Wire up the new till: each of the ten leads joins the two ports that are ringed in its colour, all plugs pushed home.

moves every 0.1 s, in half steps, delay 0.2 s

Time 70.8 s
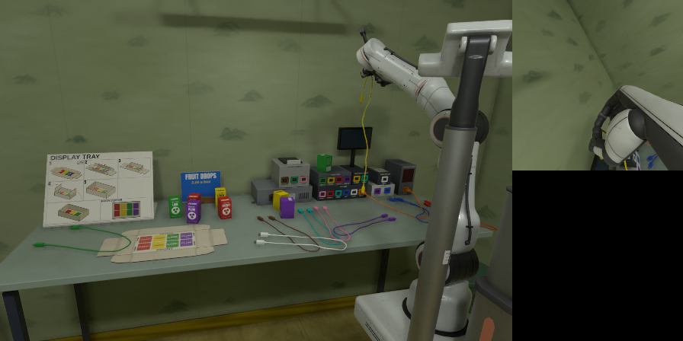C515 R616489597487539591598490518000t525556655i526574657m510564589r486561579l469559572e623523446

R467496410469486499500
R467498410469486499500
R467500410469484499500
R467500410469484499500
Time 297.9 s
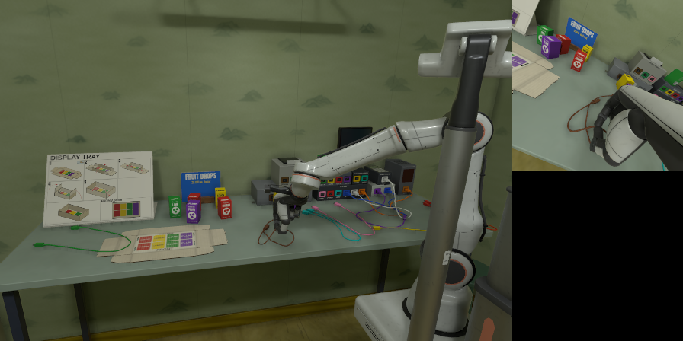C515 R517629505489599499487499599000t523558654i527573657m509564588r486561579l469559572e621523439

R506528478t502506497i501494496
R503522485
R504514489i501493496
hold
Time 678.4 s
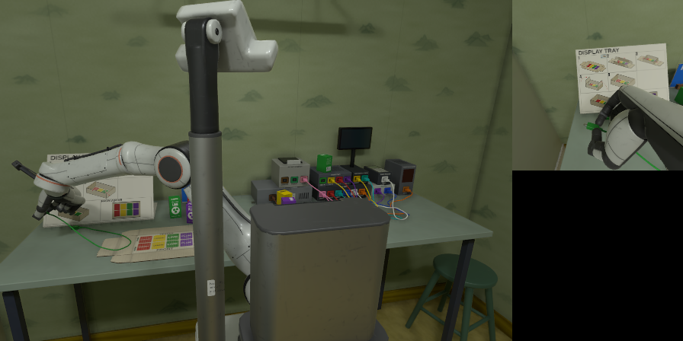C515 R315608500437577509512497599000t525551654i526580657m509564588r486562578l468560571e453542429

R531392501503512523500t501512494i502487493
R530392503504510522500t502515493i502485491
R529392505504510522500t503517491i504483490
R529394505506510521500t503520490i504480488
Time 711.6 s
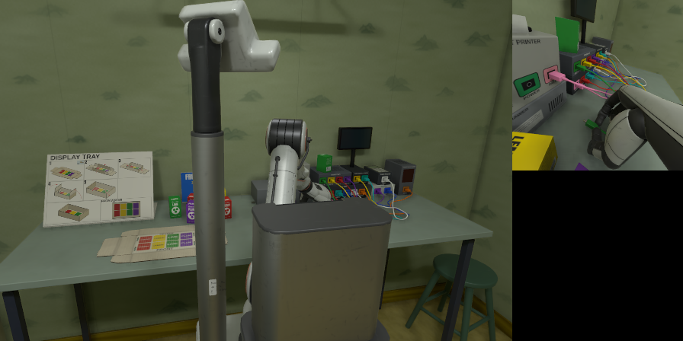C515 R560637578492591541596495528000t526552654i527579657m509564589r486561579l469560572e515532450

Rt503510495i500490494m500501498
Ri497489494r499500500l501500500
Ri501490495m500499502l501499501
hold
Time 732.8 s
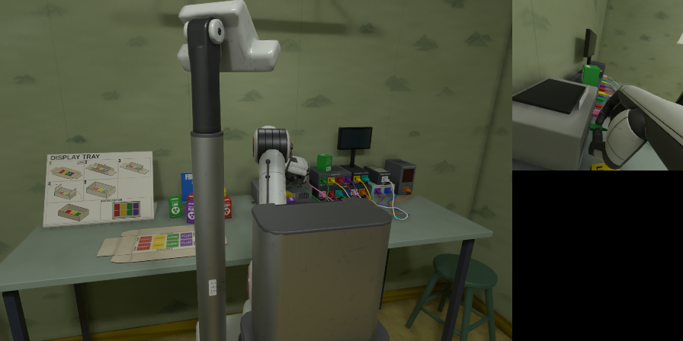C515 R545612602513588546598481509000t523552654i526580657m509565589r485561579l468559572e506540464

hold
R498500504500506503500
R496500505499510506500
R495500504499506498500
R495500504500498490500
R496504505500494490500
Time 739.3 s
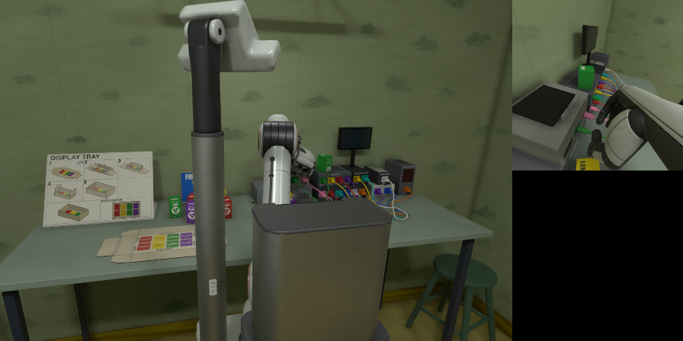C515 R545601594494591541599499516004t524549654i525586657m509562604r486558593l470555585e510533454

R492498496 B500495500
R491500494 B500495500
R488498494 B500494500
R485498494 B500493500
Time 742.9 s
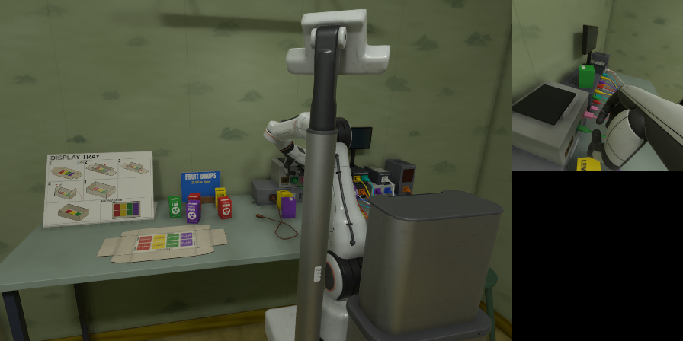C515 R544602594494591541599499516004t524549654i525586657m509562605r486557594l470555585e545531459

R468498491500500500500 B500483500
R471498492 B500484500
R470498493 B500485500
R471498492 B500485500
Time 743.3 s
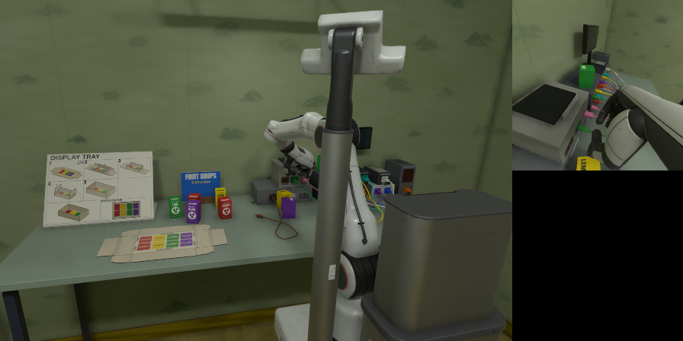C515 R544601594493591541599500517004t524549654i525586657m509562605r486557594l470555585e550531460

R471500492 B500485500
R472498493 B500485500
R474498492 B500486500
R476498491 B500486500
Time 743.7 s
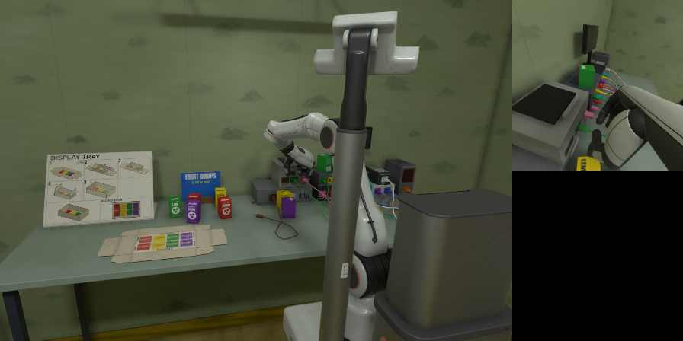C515 R544602594494591541599499517004t524549654i525586657m509562605r486557594l470555585e554532462

R475498494 B500487500
R478498494 B500487500
R478500494 B500488500
R478498494 B500489501
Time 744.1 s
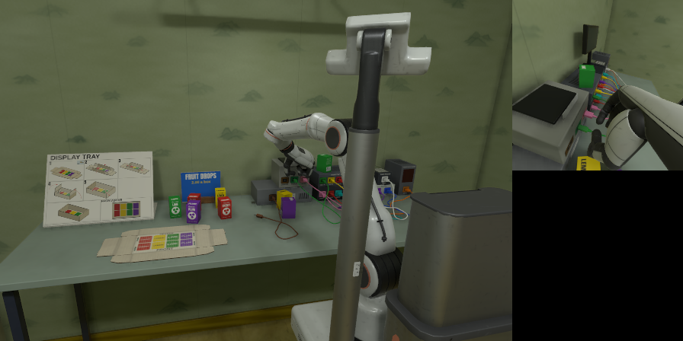C515 R544601593494591541599499517004t524549654i525586657m509562605r486557594l470555585e559532463

R480498493 B500489500
R482498493 B500490500
R485498494 B500490500
R484498495 B500491500
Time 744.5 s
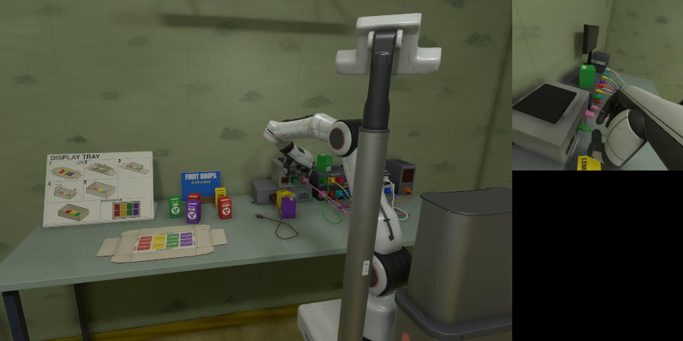C515 R544601594494591541599499517004t524549654i525586657m509562605r486557594l470555585e562533465

R485498497 B500492500
R488498497 B500493500
R488498494 B500493500
R491498494 B500494500
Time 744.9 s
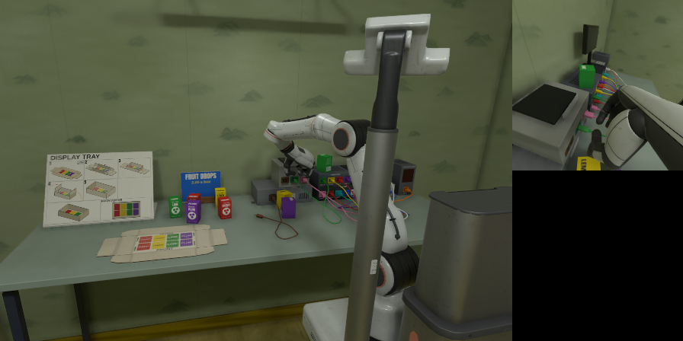C515 R544601594494591541599499517004t524549654i525586657m509562605r486557594l470555585e564533466

R492498496 B500495500
R493498498 B500496500
R496498498 B500496500
R496498498
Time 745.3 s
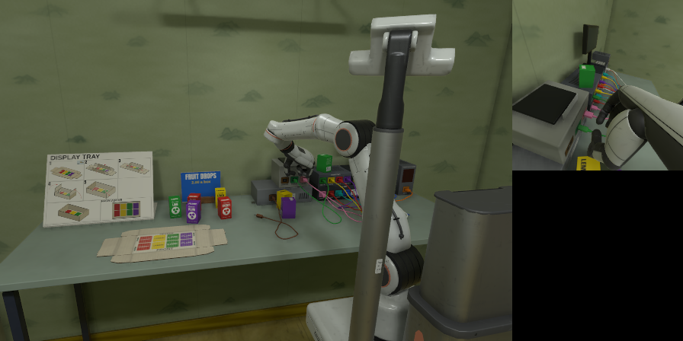C515 R544601594494591541599499517004t524549654i525586657m509562605r486557594l470555585e566534467

B500498500
R498498497
hold
hold
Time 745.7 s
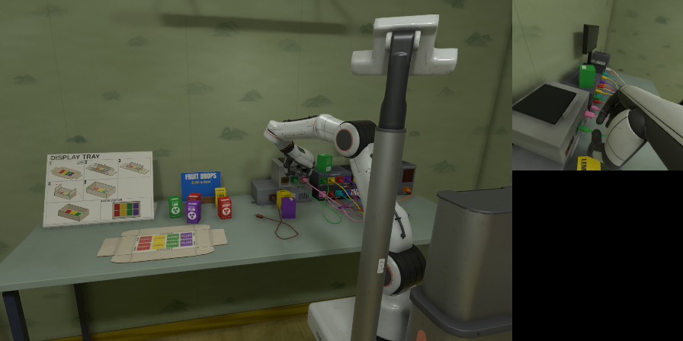C515 R544601594494591541599499517004t524549654i525586657m509562605r486557594l470555585e566534467

hold
R491496479500492500500t500496500i499503499
R479494459500484500500t500495500
R464492437500474500500t500496500
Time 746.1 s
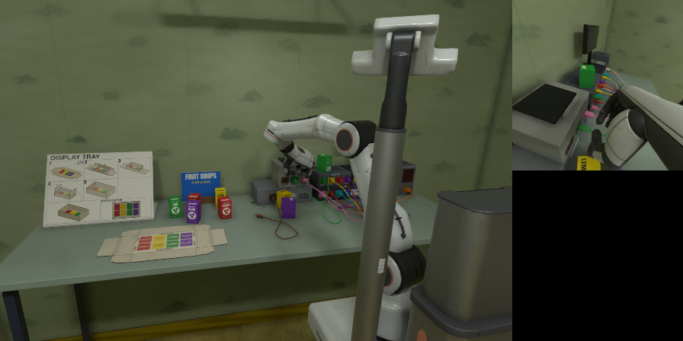C515 R543601593493591541598499518004t524549654i525586657m509562605r486557594l470555585e567534467

R456494426500468500500
R452496424501466502500i500501500
R449502426498466501500
R444514437498466501500
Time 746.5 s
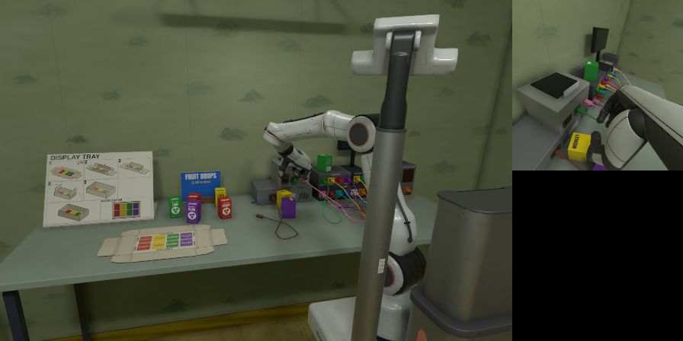C515 R535600579485591539593499537010t524544654i525589656m509562605r486557594l470555585e571528455

R441524449498464501500
R442528456498464501500
R442530456498464501500
R442536456498464501500
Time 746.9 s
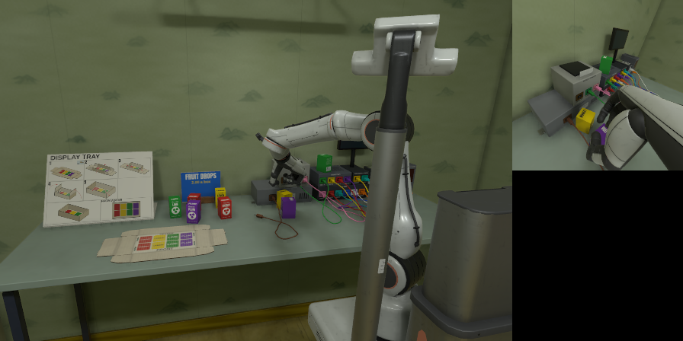C515 R521604566476591534580499560010t524544654i525589656m509562605r486557594l470555585e577524443

R447544460500466500500
R462560473503474500500
R481574485504482499500
R492574493503488498500
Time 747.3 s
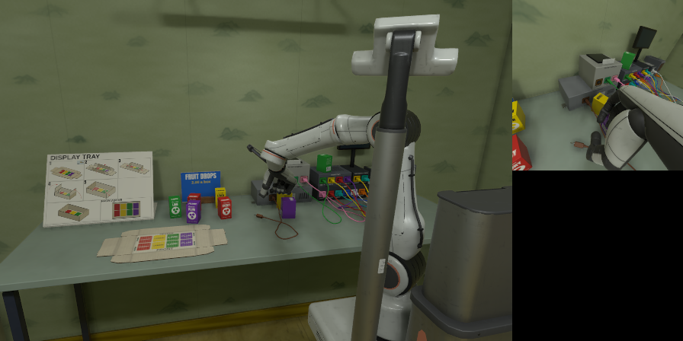C515 R510612558469591527564499577010t524544654i525589656m509562605r486557594l470555585e579524439

R498562497502492499500
R499546498503494500500
R500534497503496500500
R502516499
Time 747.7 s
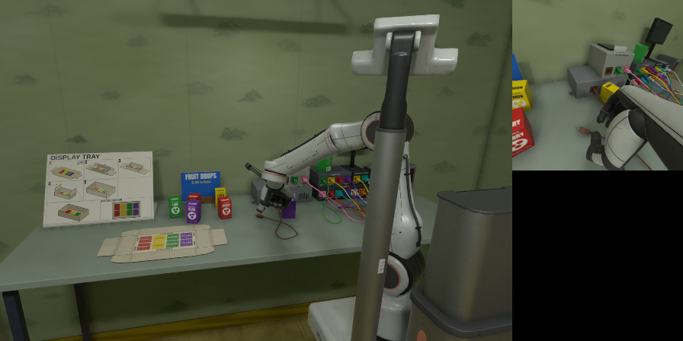C515 R507628556468591526555496583010t524544654i525589656m509562605r486557594l470555585e576524442

R502504499
hold
hold
hold
hold
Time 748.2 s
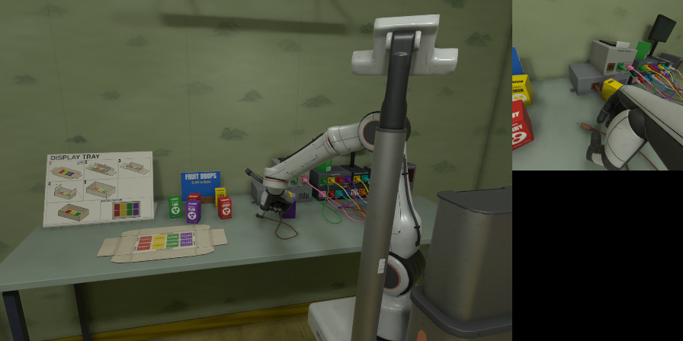C515 R506632555467591526554495584010t524544654i525589656m509562605r486557594l470555585e575525443

R503500500
R504500502
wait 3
R491506512500506500500
R483514523500510500500
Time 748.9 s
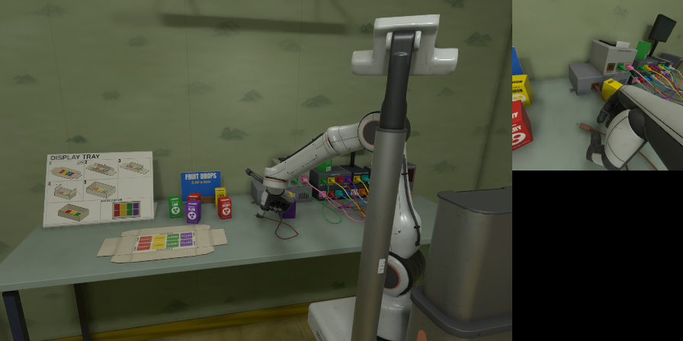C515 R507632556467591526554495584010t524544654i525589656m509562605r486557594l470555585e575525443

R483528523502510499500
R491532514502506499500
R496532505
R500526500
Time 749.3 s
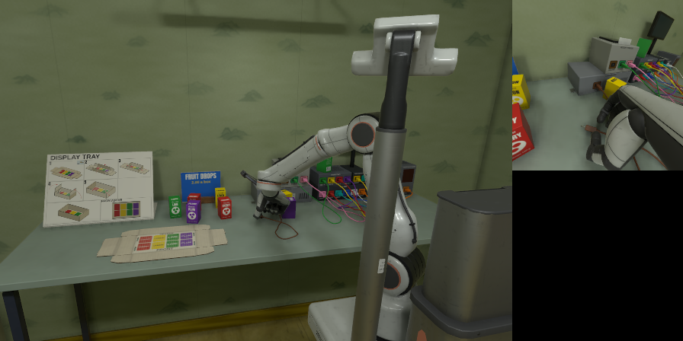C515 R504636560470591529559494580010t524544654i525589656m509562605r486557594l470555585e569527448

R502514499
hold
hold
Rt499504501i500496500
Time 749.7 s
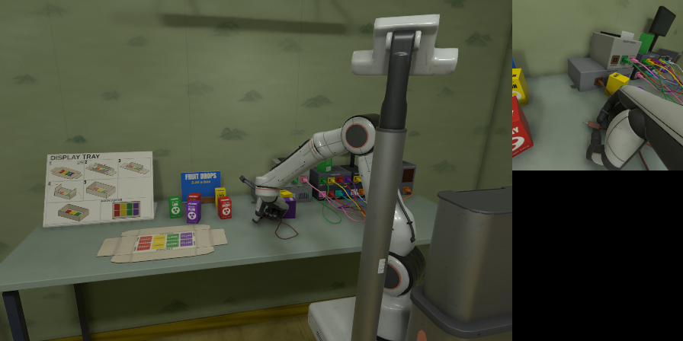C515 R503641560470591529559494580010t525545654i525589656m509562605r486557594l470555585e566528451

R502504499
Ri500496500
Rt500502501i501495500
Rt499502501
Ri500495500
Rt499498501i499500500
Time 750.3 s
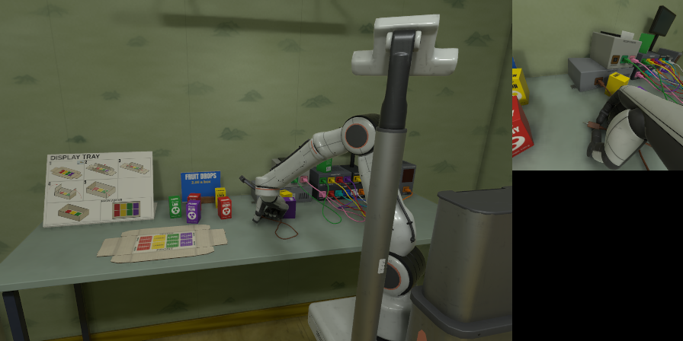C515 R503641560469591529559495580004t525549654i525585656m509562605r486557594l470555585e566528451

Rt500507496i501492495m500500498r500500498l500501498
Rt502517492i504483490m500499495r500500496l501500496
Rt503524488i505477486r500500496l501501496
R503502500500500500500t502521490m500500495r500500496l501501496
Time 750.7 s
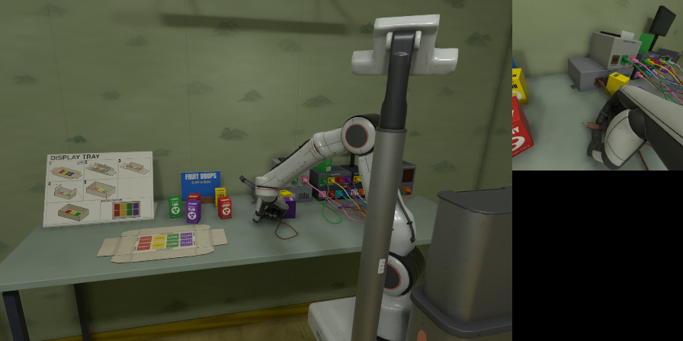C515 R503641560470591529559495580001t525549654i526582656m509562605r486557594l470555584e566528451

Rt502518492i503478487m500500495r500500496l501501496
Rt502515494i504481489r500501496
R503500498t502518492i505479487m500500496r500501496l500501497
Rt502520490i505476485m500500496r500501496l500501497
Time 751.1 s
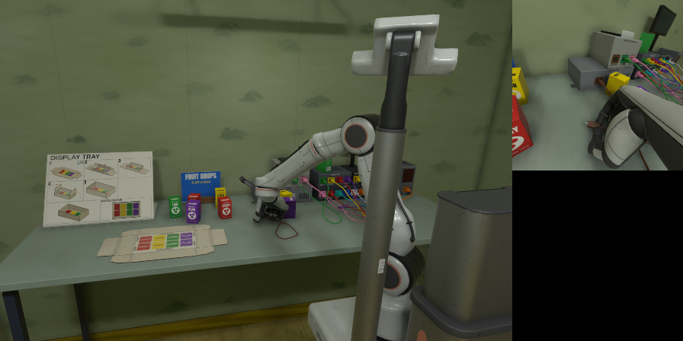C515 R503641561470591529559495580000t525553651i526581656m509561598r486557588l470557579e566528451

Rm500500496r500501496l500501497
Rt502520491m500501496r500501496l500501497
hold
Rm500502498r499502498l500501498
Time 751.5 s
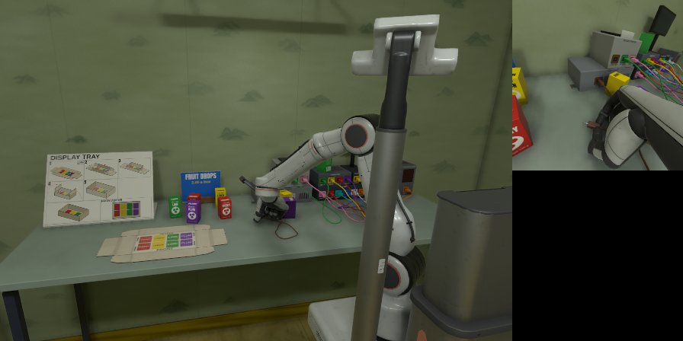C515 R503641561470591529560494580000t525553652i526581656m509561594r486558584l470558576e566528451

R502488499
R498464497500502500500
R500436493498506501500t502518491i505477485m500501499r500502498
R508420487497512502500t501514494i503481488m500501498l500501499
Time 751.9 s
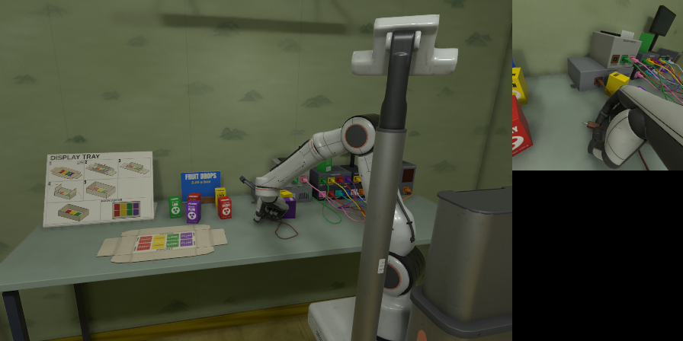C515 R503641560470591529560494580000t526553652i526581656m509563590r486560580l469559573e567528451

R514412482495518504500t501511496i503484491
R515410481494520505500t501514494i503481488
R528416484495522504500t502517492i501479486
R546424490497526502500t502519491i504477485m500500501l501499501
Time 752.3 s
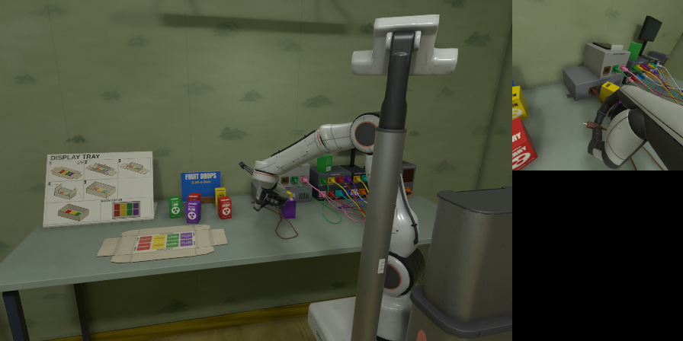C515 R504625558471591530566497575000t525553653i529581657m509564588r486561579l468560572e571526445

R559432495498530501500t503520491i505476484
R566436498498532501500
R569446505500534500500
R573458520499534498500
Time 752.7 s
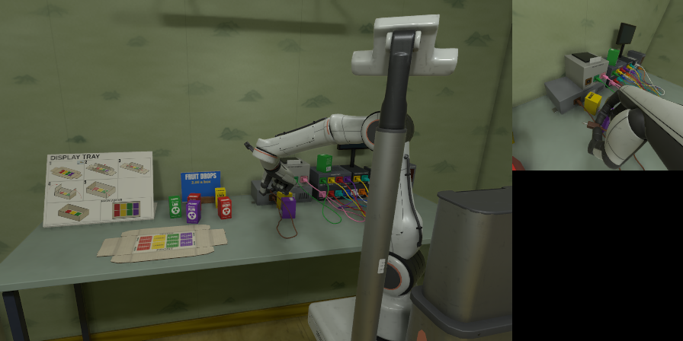C515 R513608556475591533579500561000t525553652i527581657m509564589r486561579l469559572e576524440

R574476534499532498500
R576486547499532498500
R564502557502530499500
R538522567502524499500
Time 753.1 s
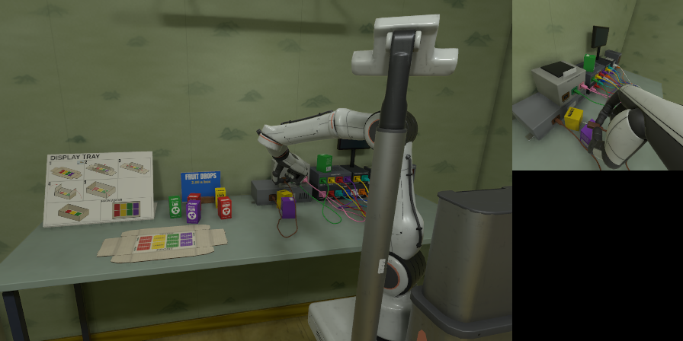C515 R528599560483591538591501540000t525553652i526581656m509564589r486561579l469559572e577524441

R514536572502520496500
R499542571503516490500
R492540562506512485500
R491534544507510480500
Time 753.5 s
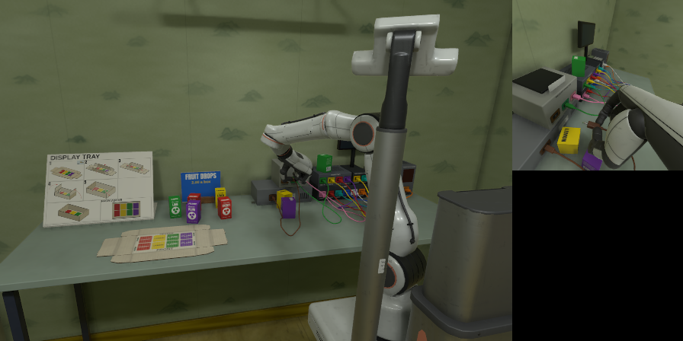C515 R537603574491591540597500523000t525553652i526581656m509564589r486561579l469559572e571528453

R493522528509508478500
R495516519508506484500
R498510514506502491500t502518492i505477485
R500504507502500496500t502516493i505479486
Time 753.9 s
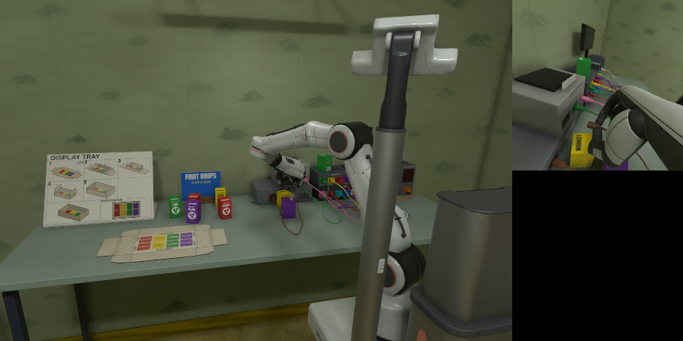C515 R536611585507590544598486515000t525553652i526581656m509564589r486561579l469559572e560536467

R501498504502500499500t501511496i504483489m500500498r499501498l500501499
R501498504t501507498i503487492
Rt500506499i501488492m500500499r500501499
hold
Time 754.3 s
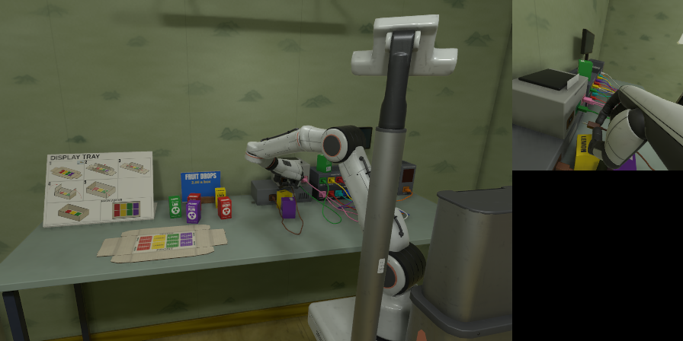C515 R535612588511588546597481513000t525553652i527581657m509564589r486562579l469560572e558538469

Rt501507498m500500501r500500501l501499501
hold
hold
hold
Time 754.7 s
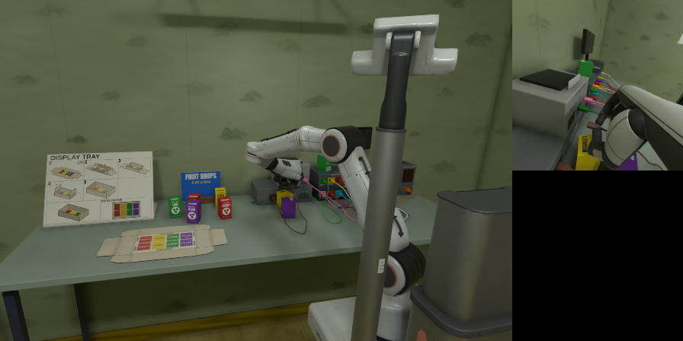C515 R535612588511588546597481513000t525552654i526580656m509564588r486562578l468560571e557538470

hold
hold
R500498510499498496500
R497498520500496493500
R497500522
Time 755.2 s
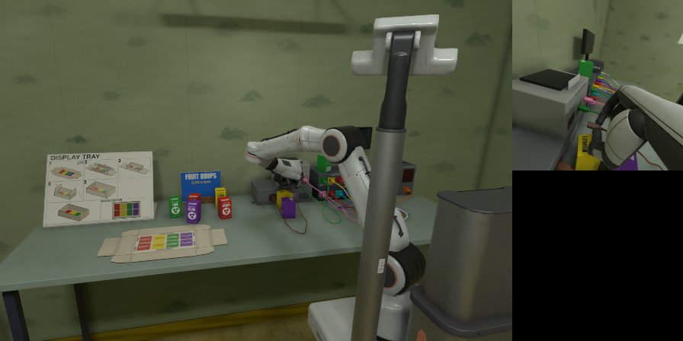C515 R535612588512588546597480513000t525552654i526580656m509564588r486562579l468560572e557538470

R499498518500500497500
R499496516
R498498511
R500498510
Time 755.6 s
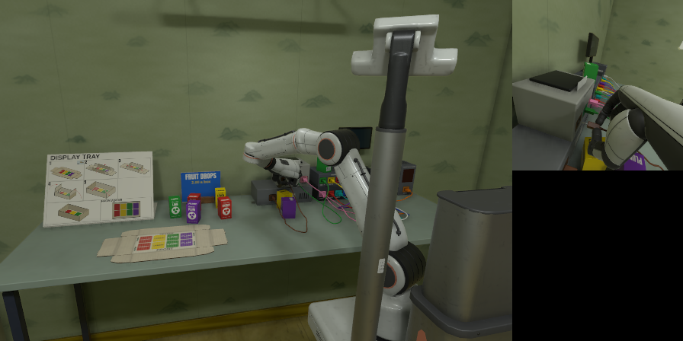C515 R534612593514588545596477514000t525552654i526580656m509564588r486562579l468560572e555541473

R502498509
R502500506501500502500
R501498504t502509497i503487492m500500501
Rt502512496i503485491
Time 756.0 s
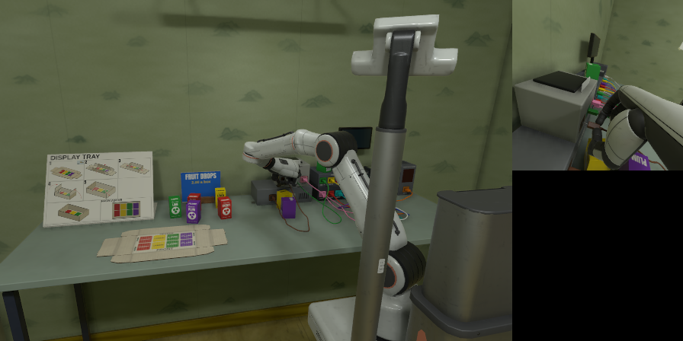C515 R534613595514588545596477514000t525552653i526580656m509564588r486562579l468560572e554543475

Rt503514494i504482489
R501498504t503517493i504480487
Rt504519491i505478485
Rt504520491i505476484
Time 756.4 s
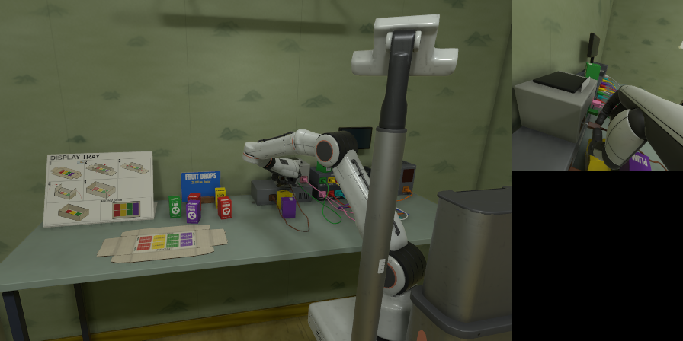C515 R534612595514588546596477514000t524552653i526580656m509564589r486562579l468560572e554543475

Ri505476483
hold
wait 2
R502498499
R502498496
